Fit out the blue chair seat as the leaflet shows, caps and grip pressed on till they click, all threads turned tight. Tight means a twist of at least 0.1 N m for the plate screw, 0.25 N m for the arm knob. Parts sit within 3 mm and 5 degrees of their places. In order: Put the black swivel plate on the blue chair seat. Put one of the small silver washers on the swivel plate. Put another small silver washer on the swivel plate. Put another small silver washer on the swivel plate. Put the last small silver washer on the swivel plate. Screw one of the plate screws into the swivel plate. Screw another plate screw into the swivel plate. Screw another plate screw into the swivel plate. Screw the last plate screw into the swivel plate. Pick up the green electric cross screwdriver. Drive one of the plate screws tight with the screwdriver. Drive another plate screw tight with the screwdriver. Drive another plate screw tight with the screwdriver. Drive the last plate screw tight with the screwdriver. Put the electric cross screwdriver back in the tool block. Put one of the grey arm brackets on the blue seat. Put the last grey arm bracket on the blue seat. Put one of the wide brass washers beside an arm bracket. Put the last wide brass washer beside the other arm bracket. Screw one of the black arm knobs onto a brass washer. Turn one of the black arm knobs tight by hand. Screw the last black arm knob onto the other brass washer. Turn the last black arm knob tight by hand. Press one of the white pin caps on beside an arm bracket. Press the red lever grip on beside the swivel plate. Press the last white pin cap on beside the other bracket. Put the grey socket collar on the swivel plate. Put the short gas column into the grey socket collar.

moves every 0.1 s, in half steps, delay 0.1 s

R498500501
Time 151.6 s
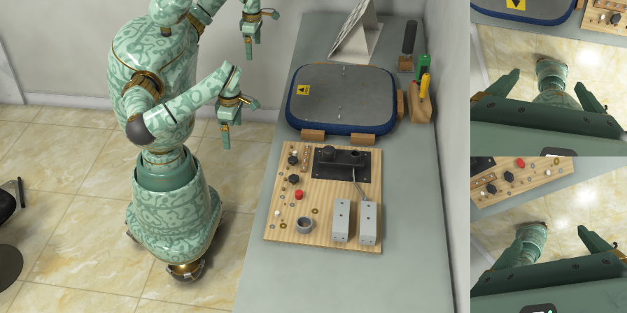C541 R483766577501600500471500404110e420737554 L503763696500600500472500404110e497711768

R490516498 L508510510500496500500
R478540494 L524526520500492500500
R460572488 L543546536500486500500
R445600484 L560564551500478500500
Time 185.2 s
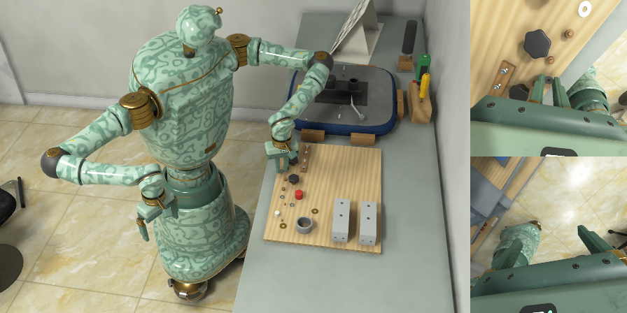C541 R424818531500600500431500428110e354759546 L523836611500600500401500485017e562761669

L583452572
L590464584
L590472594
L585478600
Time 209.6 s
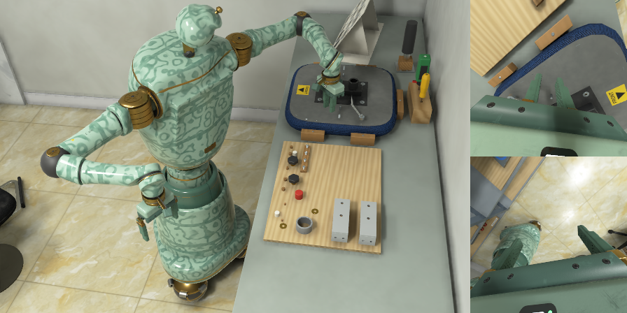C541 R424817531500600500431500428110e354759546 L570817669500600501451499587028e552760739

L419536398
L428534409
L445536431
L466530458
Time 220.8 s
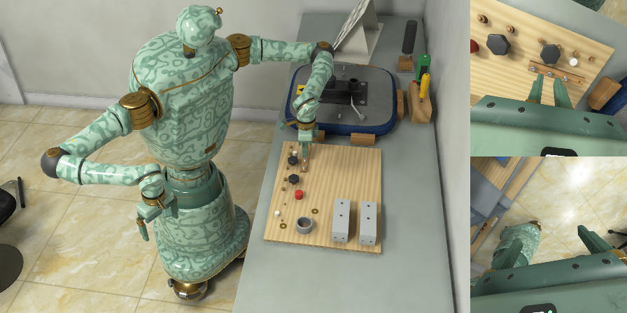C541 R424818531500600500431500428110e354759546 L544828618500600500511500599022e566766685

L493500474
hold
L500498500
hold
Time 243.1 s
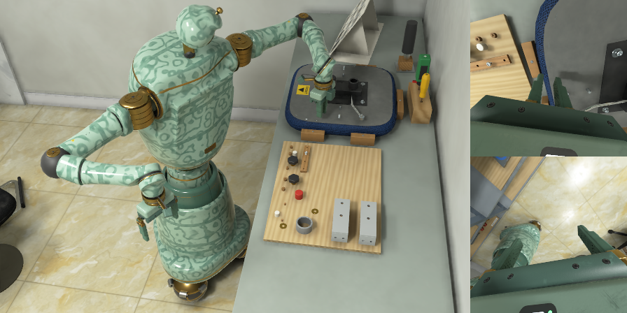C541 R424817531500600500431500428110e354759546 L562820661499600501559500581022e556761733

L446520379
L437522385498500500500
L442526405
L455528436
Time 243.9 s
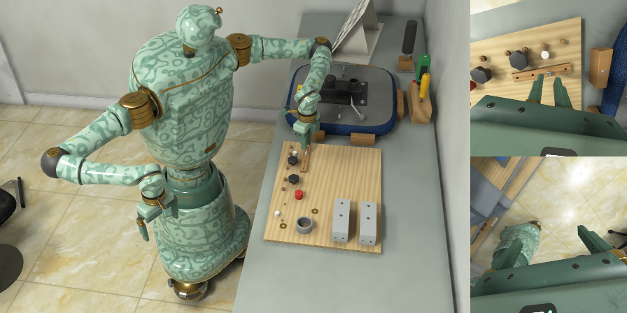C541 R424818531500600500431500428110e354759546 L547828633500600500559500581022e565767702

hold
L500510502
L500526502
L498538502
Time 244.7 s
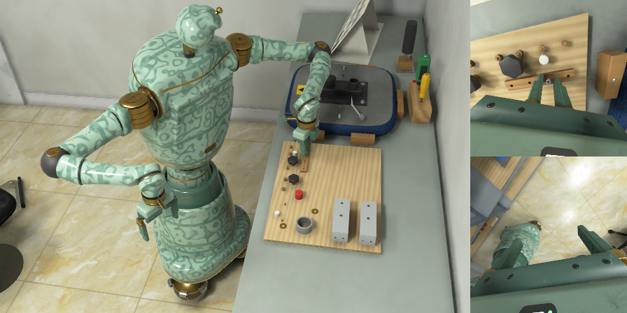C541 R424818531500600500431500428110e354759546 L546837633500600500559500581022e565772702

L500498502500500500487
hold
hold
L500488500
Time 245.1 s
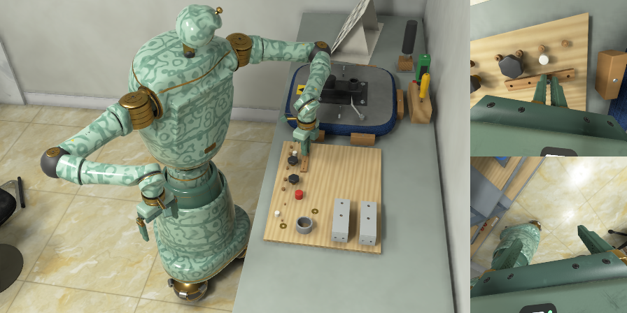C541 R424818531500600500431500428110e354759546 L546836633500600500559500581010e565772702

L500472502500500500497
L506448510498498500505
L517428525500494500500
L536422552500490500500
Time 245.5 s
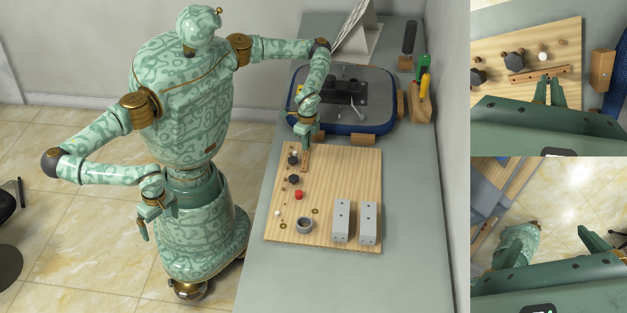C541 R424818531500600500431500428110e354759546 L547829634500600499558501581010e565769704

L554426579500484500500
L569436597502480500500
L575448606502478500500
L579460610502478500500
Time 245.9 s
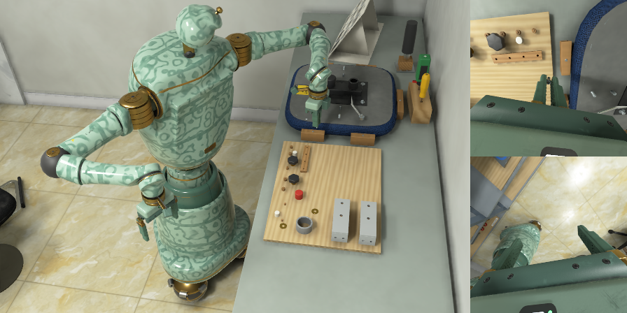C541 R424818531500600500431500428110e354759546 L562813653500600499546501589010e559759726

L581468612502476500500
L581474614502476500500
L581476614502476500500
L581476616502476500500
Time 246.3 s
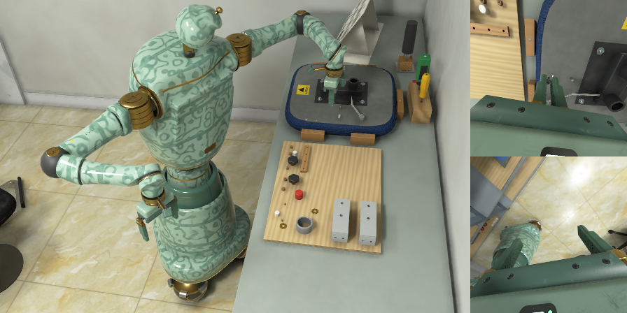C541 R424818531500600500431500428110e354759546 L578807677499600499530501595010e549758743

L581474614500476500500
L581478614500476498500
L581482616502476498500
L581490616502476498500
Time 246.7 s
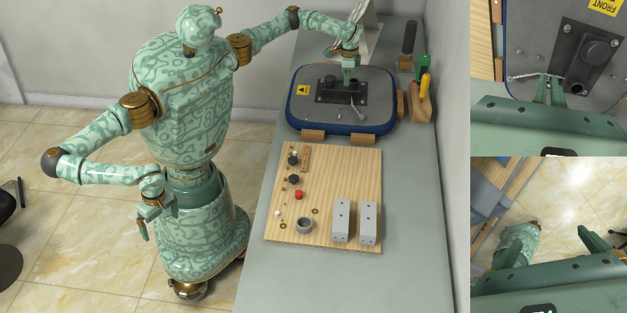C541 R424818531500600500431500428110e354759546 L593803697499600499516501599010e544757749

L583498614502476498500
L579522608502478500500
L569552597502480500500
L551568572502486498500
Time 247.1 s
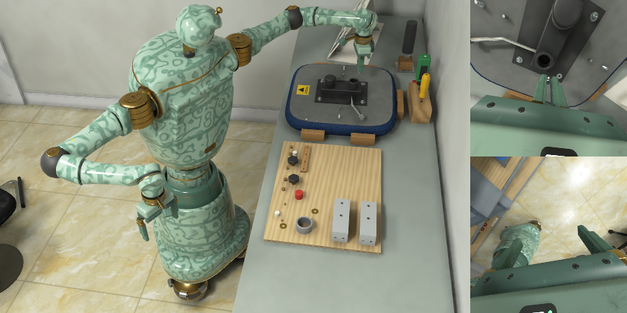C541 R424817531500600500431500428110e354759546 L610805720499600498499502600010e544757749

L528568541502492496500
L511548517
L504524506
hold
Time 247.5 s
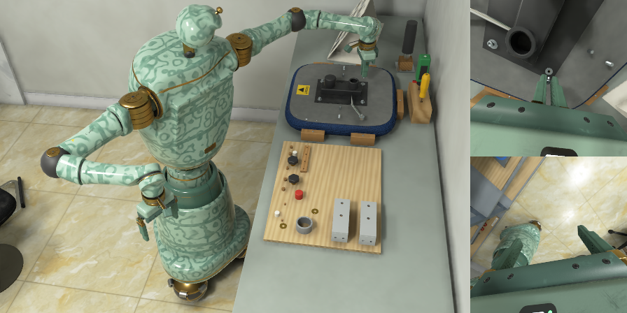C541 R424818531500600500431500428110e354759546 L616817728500600499494501600010e546758747

hold
L498502500
L498516500
L498528500
L498528500
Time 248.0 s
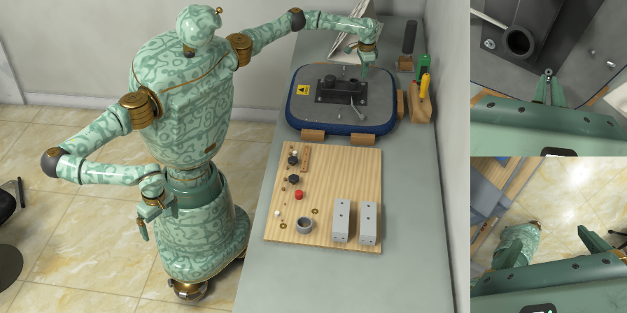C541 R424818531500600500431500428110e354759546 L615818728500600499494501600010e546758747

L500520500
L500512500
L500506500
L500504502
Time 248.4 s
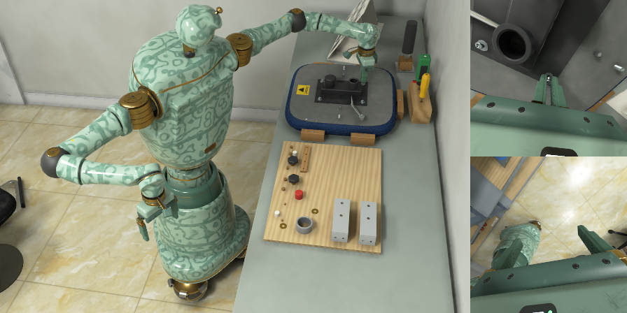C541 R424818531500600500431500428110e354759546 L615823727500600499494501600010e546759746

hold
L500506502
L500508502
L500510502
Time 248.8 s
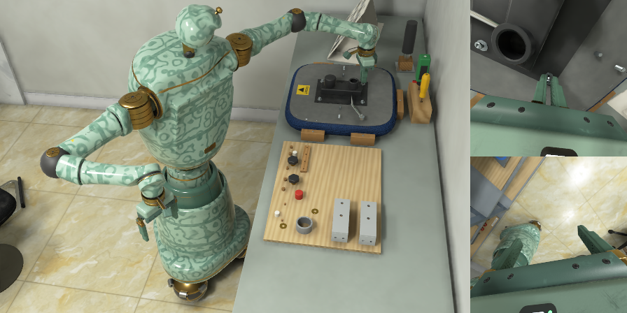C541 R424818531500600500431500428110e354759546 L615824728501600499494501600010e546759746

L500512502502500502500
hold
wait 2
L502506502
L504502502
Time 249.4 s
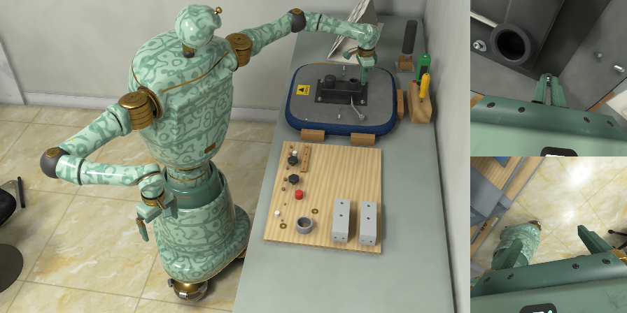C541 R424818531500600500431500428110e354759546 L615824728500600500493500600010e546759746

hold
L500500502
L498502504
hold
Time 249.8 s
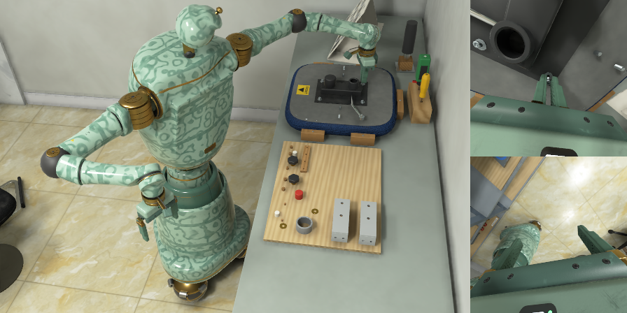C541 R424818531500600500431500428110e354759546 L616824728500600500494500600010e546759746

L496500502
hold
L498500500
L500500498
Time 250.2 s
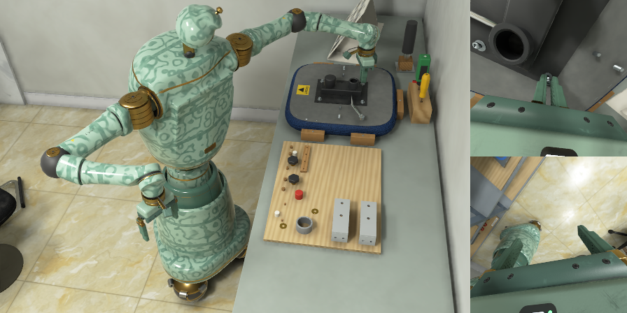C541 R424817531500600500431500428110e354759546 L615824728500600500494500600010e546759747

hold
L502502498
hold
L502500500
hold
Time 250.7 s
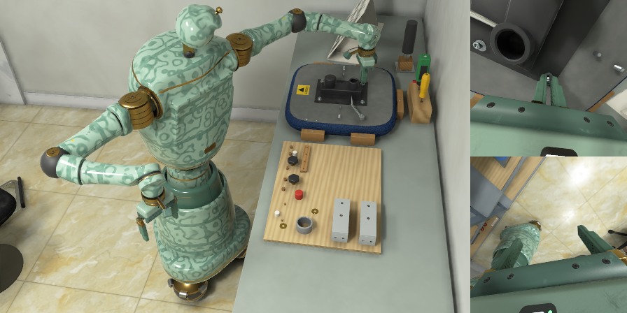C541 R424817531500600500431500428110e354759546 L615824728500600500494500600010e546759746

L500502502
L498506502
L498510502
L498512502
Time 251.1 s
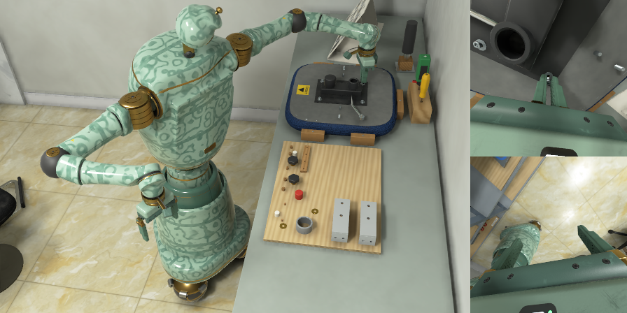C541 R424818531500600500431500428110e354759546 L616824728500600500494500600010e546759746

hold
hold
L502506502
L502502502
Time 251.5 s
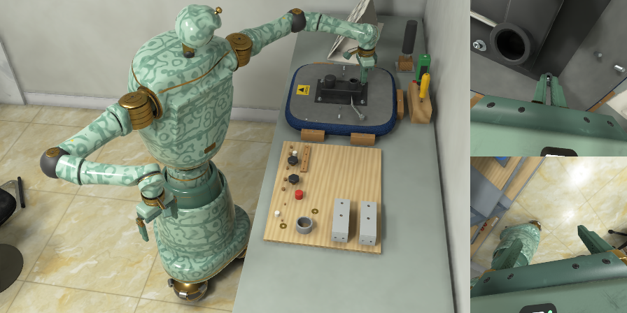C541 R424818531500600500431500428110e354759546 L615824728500600500494500600010e546759746

L502500504
L500500506
L498500506
L496500504
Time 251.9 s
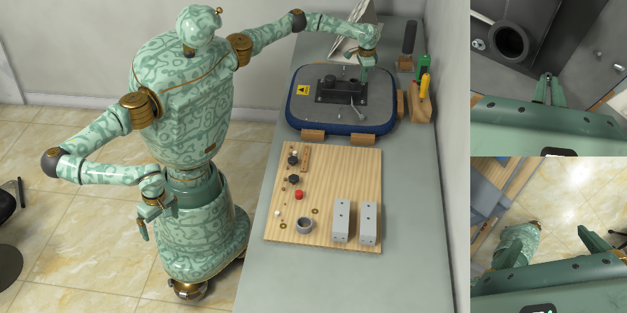C541 R424818531500600500431500428110e354759546 L616824728500600500494500600010e546759746

L494500500
L494500498
L496500496
L500500494
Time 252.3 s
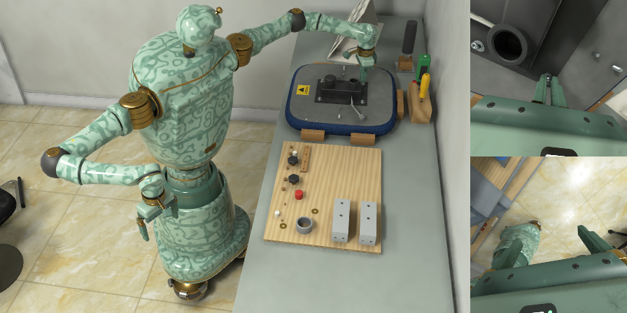C541 R424817531500600500431500428110e354759546 L615824728500600500494500600010e546759747

L502500494
L504500498
L504500502
L504500502
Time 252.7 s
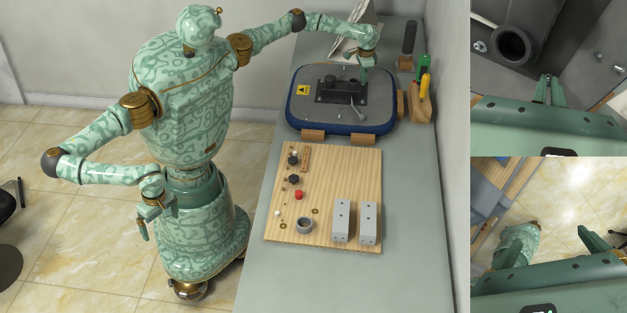C541 R424818531500600500431500428110e354759546 L615824727500600500494500600010e546759746

L500500502
L498500502
L496506502
L498510502
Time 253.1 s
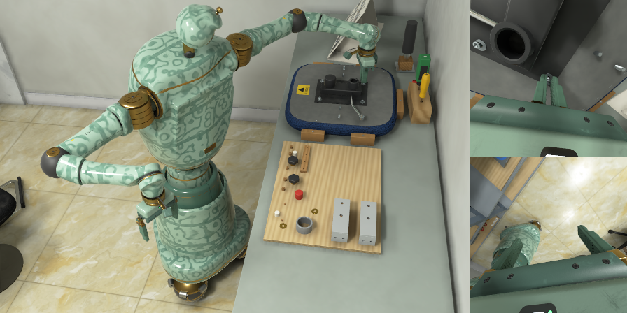C541 R424818531500600500431500428110e354759546 L616824728500600500494500600010e546759746

hold
L500510502
hold
hold
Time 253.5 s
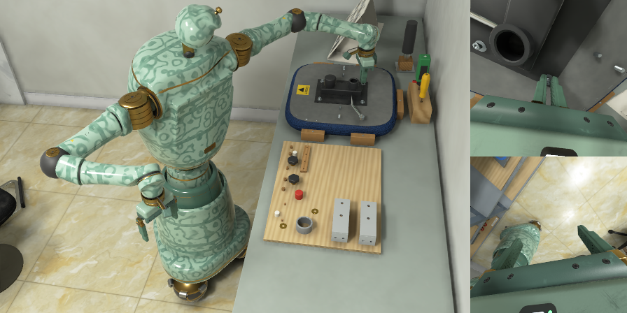C541 R424818531500600500431500428110e354759546 L615824728500600500494500600010e546759746

L500502502
L502496502
hold
L500496500
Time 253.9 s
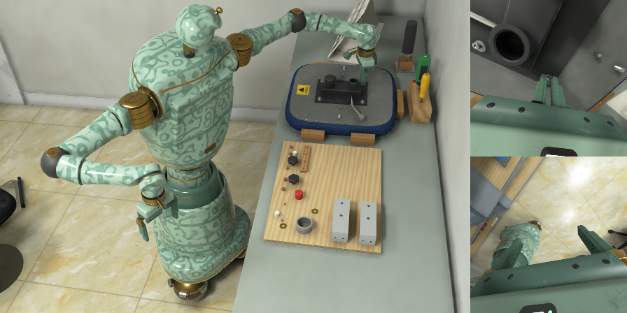C541 R424818531500600500431500428110e354759546 L615824728500600500494500600010e546759746

hold
L500500500
L500502500
L500502502
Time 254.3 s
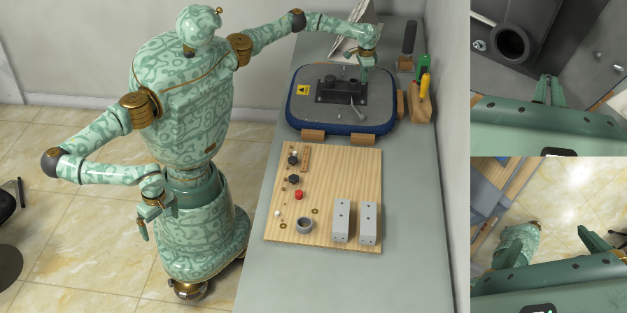C541 R424817531500600500431500428110e354759546 L615824728500600500494500600010e546759746

L500504502
L500504502
L500508502
L500510502
